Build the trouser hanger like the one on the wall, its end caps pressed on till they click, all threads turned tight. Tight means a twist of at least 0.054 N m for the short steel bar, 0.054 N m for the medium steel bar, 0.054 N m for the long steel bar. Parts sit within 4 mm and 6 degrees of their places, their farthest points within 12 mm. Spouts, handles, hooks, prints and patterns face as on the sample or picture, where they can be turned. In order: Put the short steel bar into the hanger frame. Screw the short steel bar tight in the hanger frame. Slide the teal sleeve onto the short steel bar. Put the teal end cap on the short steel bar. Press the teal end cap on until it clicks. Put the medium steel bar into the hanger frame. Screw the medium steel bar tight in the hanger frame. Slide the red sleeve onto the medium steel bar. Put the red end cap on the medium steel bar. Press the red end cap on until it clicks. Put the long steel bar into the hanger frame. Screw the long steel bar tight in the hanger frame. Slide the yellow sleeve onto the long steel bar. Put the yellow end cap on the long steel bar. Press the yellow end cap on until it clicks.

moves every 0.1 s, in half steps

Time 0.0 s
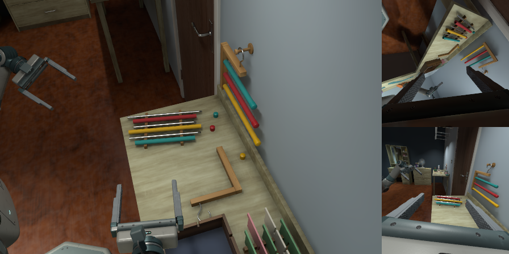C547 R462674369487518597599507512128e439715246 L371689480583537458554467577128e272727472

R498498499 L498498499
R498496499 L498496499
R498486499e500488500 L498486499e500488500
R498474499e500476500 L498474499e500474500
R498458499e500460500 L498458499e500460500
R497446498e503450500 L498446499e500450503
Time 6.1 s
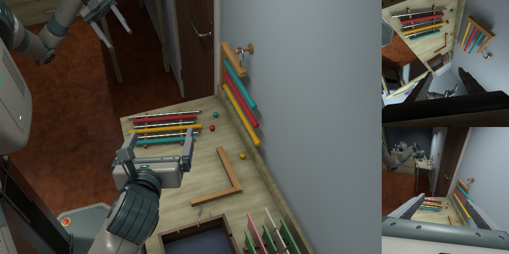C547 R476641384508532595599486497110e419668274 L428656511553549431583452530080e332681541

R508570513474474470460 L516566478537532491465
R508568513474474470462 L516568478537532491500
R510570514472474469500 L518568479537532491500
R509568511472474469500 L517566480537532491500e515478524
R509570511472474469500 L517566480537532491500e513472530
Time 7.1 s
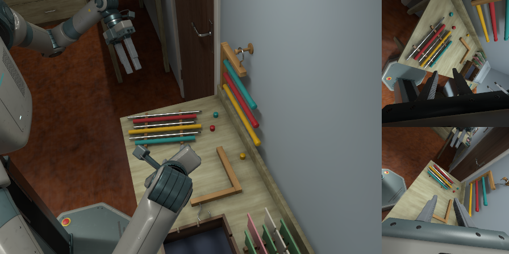C547 R481671389495565576577454544050e434667282 L436685502531577445574444463045e343677547

R513568511473474468500 L518564483537532489500
R511566510473474468500 L518564483537532489500
R513566511472474469500 L520564484535532491500
R514566509472474469500 L520564484535532491500e541516486
R516566510474474470500 L522564484535532491500
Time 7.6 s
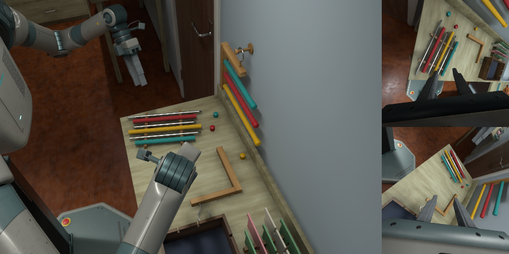C547 R484685392498579561555450567050e440668288 L441699499525588460558453433045e350678546

R516568510474474470500 L522564484537530489500
R516566510474474470500 L522562484537532489500
R516566510472474469500 L520562484537532489500
R516564510473474468500e515518537 L522562484535532491500
R516564510473474468500 L522562484535532491500
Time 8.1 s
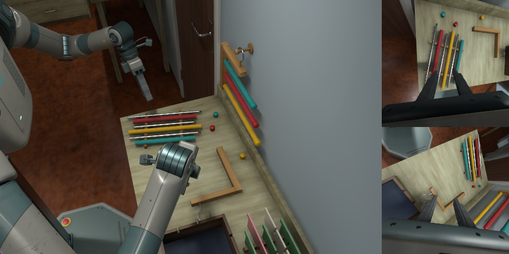C547 R488700394506589545530455584050e445670294 L446713496525594478537470412045e358681543

R516564510474474470500 L522562484535532491500e530520474
R518562510474474470500 L522558486535530491500e526520473
R520562511474474470500 L522556486533528490500e524520474
R520562511475474468500 L519548487530526491500e522516480
R518562510473474468500 L517540489523522493500e518512483
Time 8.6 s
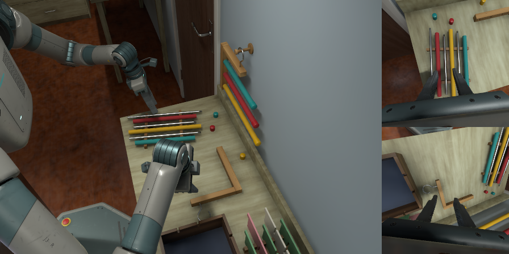C547 R492714396519593530504468595050e446674301 L451726493528596496515492402045e363685538

R517562512473474468500 L511528491516516495500
R517560512474474470500 L508518496512510496500
R519558513474474470500
R518554510475474473500
R516548510479478476500
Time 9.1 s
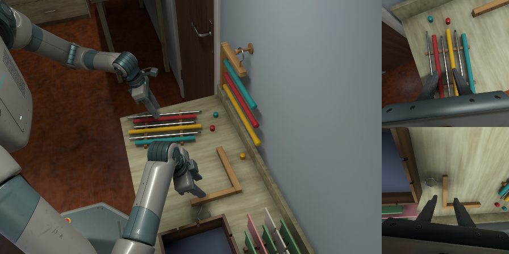C547 R496726399533592519483486598050e447677307 L453730492530595502507500400045e364686536

R512538508484482480500
R508528507488488485500
R503516503493492489500
R502508501496496494500
hold
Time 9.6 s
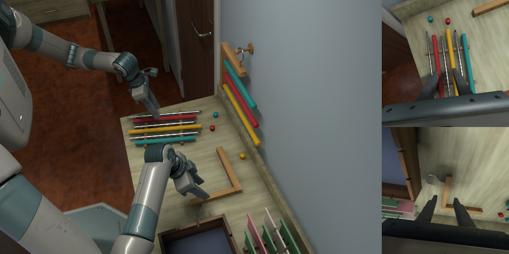C547 R498733400543589513471500596050e447679309 L453730492530595502507500400045e364686536

hold
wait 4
R496496499 L496498499
hold
hold
hold
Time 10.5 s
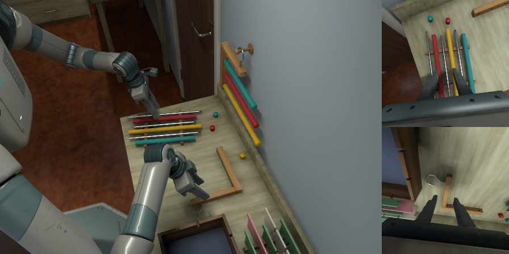C547 R498733400543589513471500596050e447679309 L453730492530595502507500400045e364686536

hold
R502510501500500500488 L503506499500500500472
R508522503 L504518499
R515542507e492516516 L511536499
R521556512 L513552500
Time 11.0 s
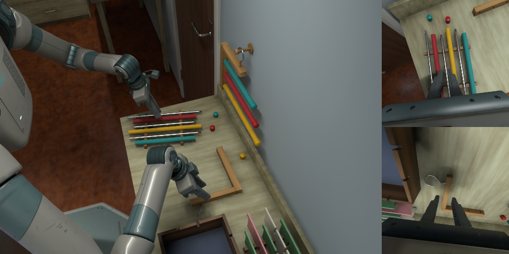C547 R500737401543589513471500596038e446680310 L454734492530595502507500400017e364687536

R523562512 L517560499
R523558512 L517558499
R520550509 L515550499e500514481
R517540506 L512544502e499514483
R513530505 L510538501e501512484
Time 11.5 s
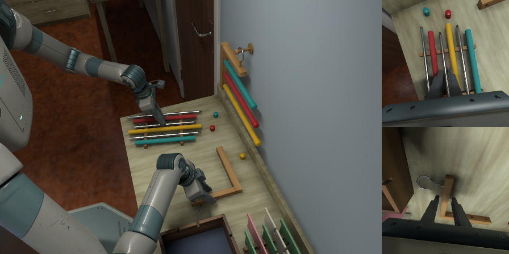C547 R505749403543589513471500596038e445683315 L457746492530595502507500400017e364689533

R508520503 L508534501
R504512501 L506526500
L504518499
L502510501
hold
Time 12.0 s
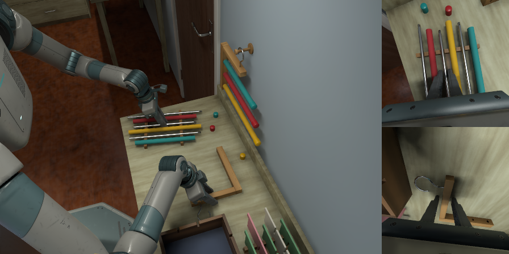C547 R506751403543589513471500596038e445684316 L459751492530595502507500400017e364691531

hold
R498498499500500500462 L499498497500500500484
hold
hold
L498498499
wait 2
R496492499
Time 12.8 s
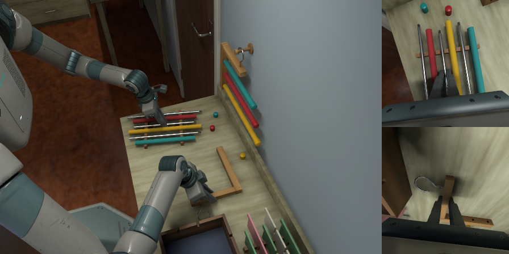C547 R506751403543589513471500596019e445684316 L459751492530595502507500400009e364691531

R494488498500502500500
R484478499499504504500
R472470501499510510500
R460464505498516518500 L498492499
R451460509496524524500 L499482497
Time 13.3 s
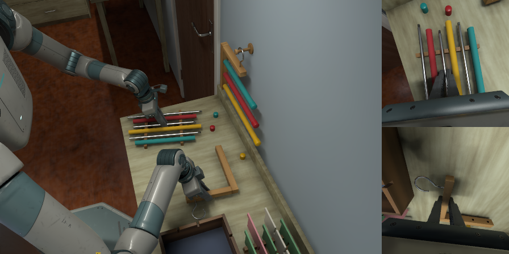C547 R501747403537592509477500597019e446683317 L459750492530595502507500400009e364691531

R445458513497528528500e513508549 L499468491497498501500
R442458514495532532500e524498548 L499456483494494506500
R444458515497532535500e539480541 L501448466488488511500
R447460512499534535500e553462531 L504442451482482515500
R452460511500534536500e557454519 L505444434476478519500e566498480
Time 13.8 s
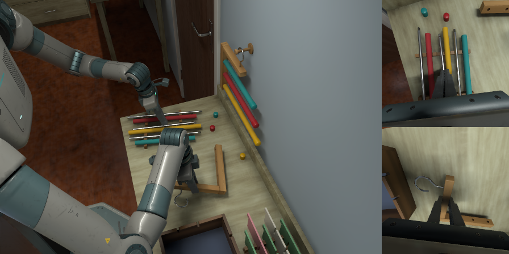C547 R490739406515599500500500600019e452681325 L459741486524597497515493401000e369690530

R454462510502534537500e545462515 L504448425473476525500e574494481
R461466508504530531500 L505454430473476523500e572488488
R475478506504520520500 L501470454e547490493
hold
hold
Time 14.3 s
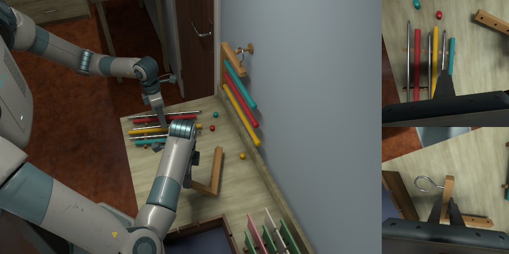C547 R484734408498600500516500599019e458677328 L460734476514598486528483406000e380689527

hold
R498496499500500500500
R496496501501502503500 L499498504498500499500
R494492500502506505500 L497500508494502500515
R487488502504512512500e509490499 L497502516489504501500
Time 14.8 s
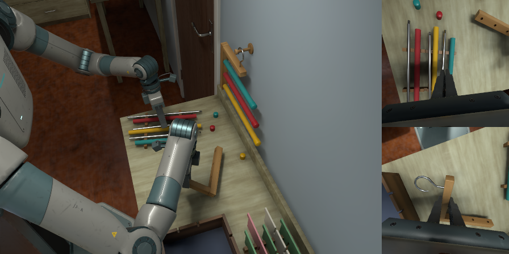C547 R484734408497600501517500599019e458677328 L460734476514598485528482406003e379689528

R480482502505518516500e515482494 L497504522484508499500
R476478502507524523500e513484492 L495504532477510499500
R472474501509530529500 L495506539473512499500
R471474499512532532500 L495506540471512499500
R470474496512532532500 L494504542469512498500
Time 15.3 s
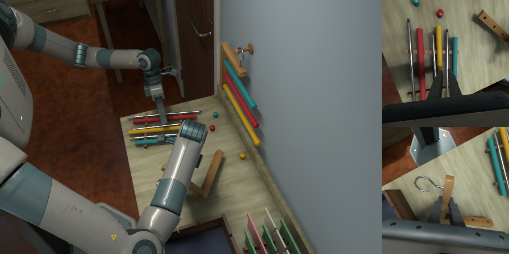C547 R479730409480598508534499594019e459675326 L460736483512594469521467408015e373686535

R473476493515532530500 L494502542469512498500
R473476491515532530500 L494502542469512498500
R477480488518534529500 L494504542471512499500
R477482486519534530500 L495504540471512499500
R477484482520532528500 L497506535475510500500
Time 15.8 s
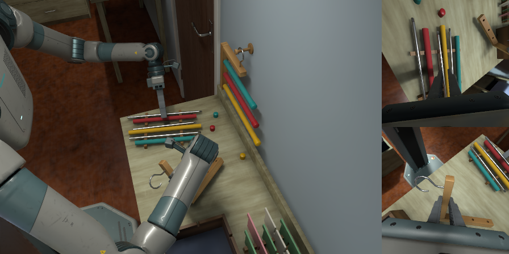C547 R474725406462588528558499582019e454677318 L459737493509583446512445417015e368683540

R475484479523532527500 L498510525477510499500
R475486475523532527500 L499516508484506499500
R474488472525534525500 L499522496490504499500
R474490470526532524500 L499526485
R473492468526532522500e424518438 L498524480e507516479
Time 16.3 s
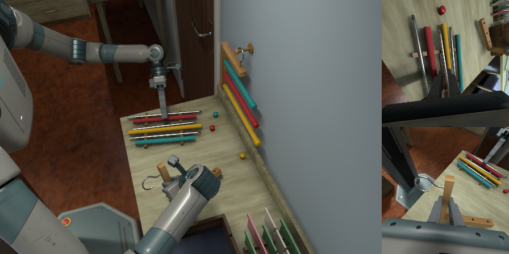C547 R469723401456573552575499566019e442681305 L459741494507578437509437423015e369683539

R472494465526532522500 L499518483
R469496462529534520500 L500512487
R467498459530532519500
R468502457528532516500
R470504463526528515500
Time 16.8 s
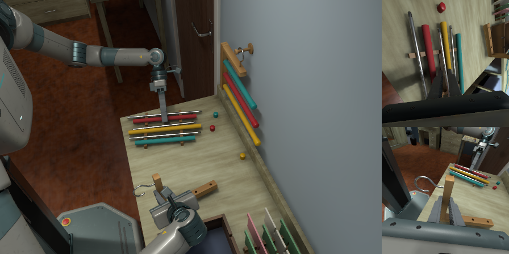C547 R462723393462554575589499546019e423683291 L459743492507578437509437423015e369685537

R473508468521524512500
R481510476516516508500
R486512485509510505500
R492510493
R496508499502502501500
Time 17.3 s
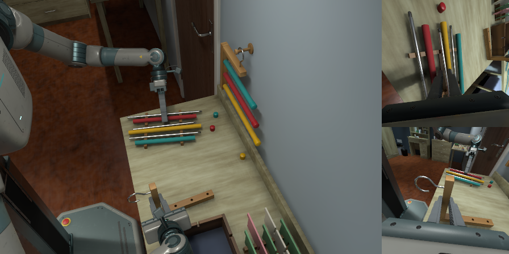C547 R459725389467545583593500537019e412684286 L459743492507578438509437423015e369685537

hold
hold
hold
L497502497
L497504495
L499510491
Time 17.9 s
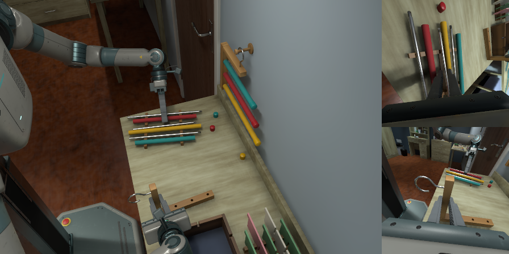C547 R459726389467545583593500537019e411685286 L459744491507578438509437423015e369685536

R498500499 L499512489
L500514487
L498514487
L500512487
L499510491
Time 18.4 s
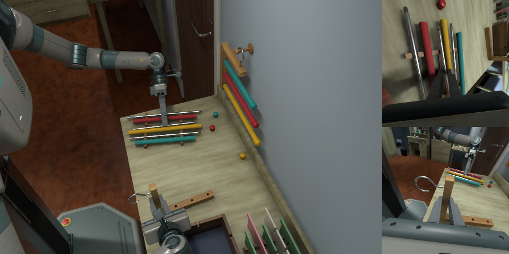C547 R459726389467545583593500537019e411685286 L459747489507578437509437423015e369687535

hold
hold
hold
L498498499500500500485
hold
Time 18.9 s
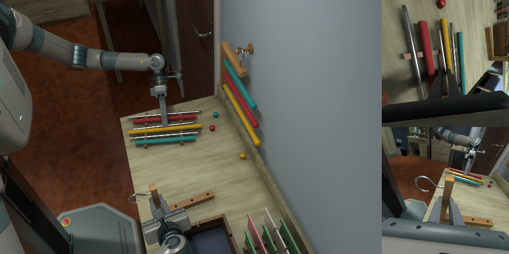C547 R459726389467545583593500537019e411685286 L459747488507578437509437423009e370687534

hold
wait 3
L497496501506500500500
L499496502515500501500
L499494504525502502500
L498494506535502503500
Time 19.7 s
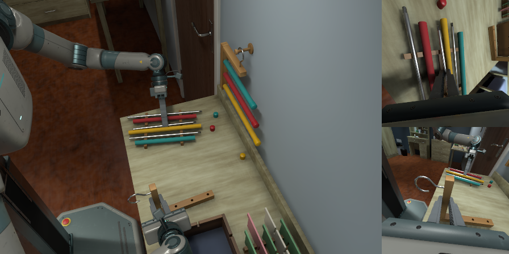C547 R459726389467545583593500537019e411685286 L459747489507582443509443419009e370686535

L499492508541504503500
R498500499 L499494510545504505500
L498496512547504505500e536494493
L498498512545502505500
L499500510545502505500
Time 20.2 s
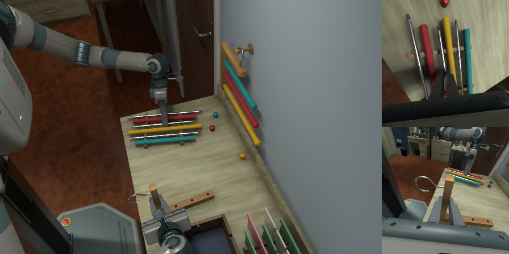C547 R459726389467545583593500537019e411685286 L459747491502596471508471405009e376684535

L499502508541502503500
L500506506537502502500
L499508504531502502500e534496488
L497508501523502501500e528492497
L499506502515500501510e524488504
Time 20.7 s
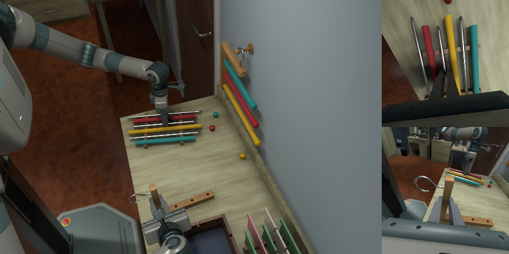C547 R459726389467545583593500537019e411685286 L459748492500600497507497400009e383683533

L497504501508500501507
L497500501503500499500
L497500501502500494500
L497500501499500489500
L496504501501500479500
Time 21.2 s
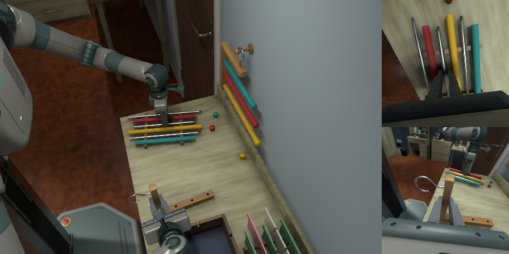C547 R459726389467545583593500537019e411685286 L459749492503600501507500400016e383683534

L497504501501500471500
L496506499503500465500
L496504499501500465500
L496502499501500471500
L498500499501500477500
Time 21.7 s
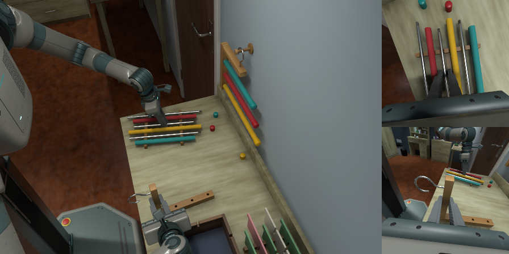C547 R459726389467545583593500537019e411685286 L459750492524597502508500400016e371684538

hold
hold
hold
L498498499501500498484
hold
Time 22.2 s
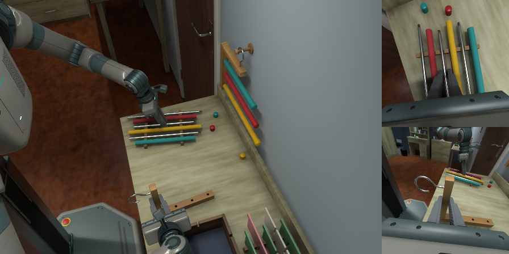C547 R459726389467545583593500537019e411685286 L459750492530595503508500400009e368684538

hold
hold
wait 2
L498492499
L498484499498500499500
L500468494497498503500
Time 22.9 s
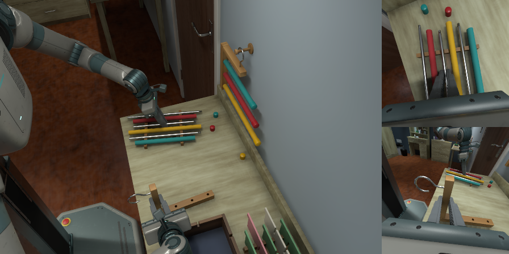C547 R459726389467545583593500537019e411685286 L459749492530595502508500400009e368684538

L501456485494494506500e518498496
L503446467488488511500
L502444450482484515500
L505446436476478519500
L504448425473474525500
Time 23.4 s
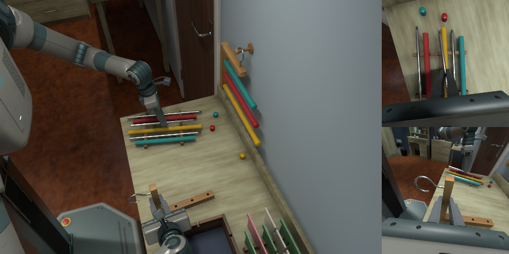C547 R459726389467545583593500537019e411685286 L460739483521598494519490402009e375684536

L506448422470472526500
L504450419470472526500e557518450
L507452418470472526500e552518446
L507454416470472526500e553508457
L507454418470472526500e553496469
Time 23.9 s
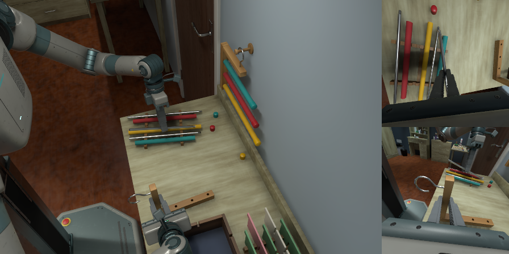C547 R459726389467545583593500537019e411685286 L461729466506597476541476412009e387687526

L507456418468472525500e549496474
L507460418468472525500e544492481
L509460418468472525500e539494477
L509462418470472526500
L509462417470472526500
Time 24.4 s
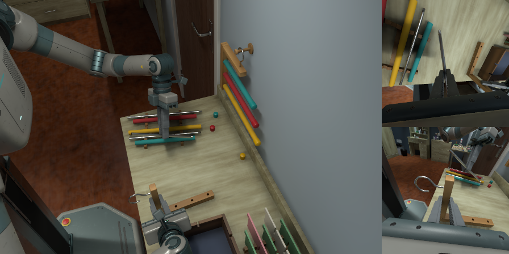C547 R459726389467545583593500537019e411685286 L463721449495589455563468429009e396686521

L509464417471472524500
L509464418469472523500
L509464418469472523500
L511466419468472525500e505528442
L512468420470472526500
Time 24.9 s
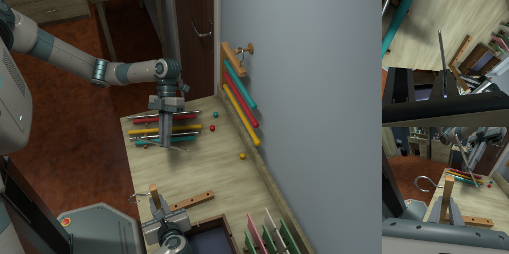C547 R459726389467545583593500537019e411685286 L466713431491576435581468452009e399690510

L512470420470470526500
L511472419470470526500
L512476420469470523500
L512480420469472523500e484530435
L514484420469472523500e481532432
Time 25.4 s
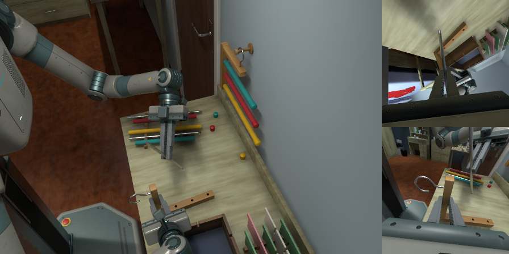C547 R459726389467544583593500537019e411685286 L469709414494558419594477476009e398696498

L514488422470472526500e478532429
L516492423470472526500
L515494425470472526500
L516494427471472524500
L514496435474474521500
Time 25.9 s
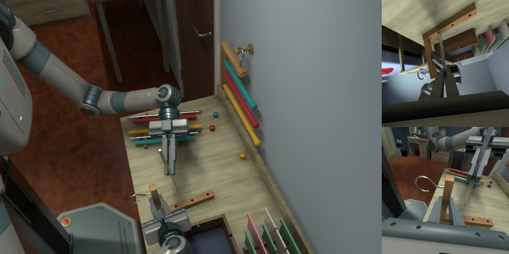C547 R459726389467544583593500537019e411685286 L473707398502539408600493499009e393702484

L510500446477478518500
L507504462485484512500
L503510478491490508500
L501512490
L499512497
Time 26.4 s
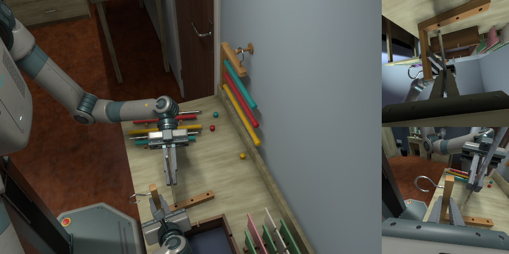C547 R459726389467544583593500537019e411685286 L474709391508531405600500509009e388705476

L497508501
L497504501
L497502501
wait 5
L497498503
hold
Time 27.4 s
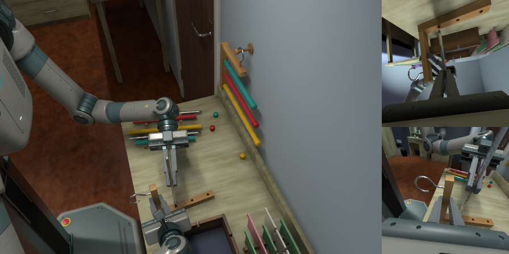C547 R459726389467544583593500537019e411685286 L474710391508531405600500509009e387705476

L497498503498500499500
hold
hold
hold
L499504502e501500492
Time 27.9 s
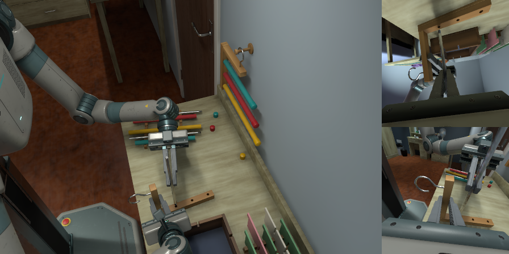C547 R459726389467544583593500537019e411685286 L474710391508530405600500509009e387706476

L500510500
L498514499
L498516499
L498516499
L497514501
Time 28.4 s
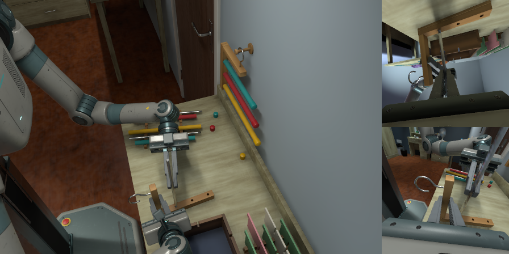C547 R459726389467544583593500537019e411685286 L474714391508530405600500509009e387706475

L497512501
L497510501
hold
hold
hold
L497502501500506500500
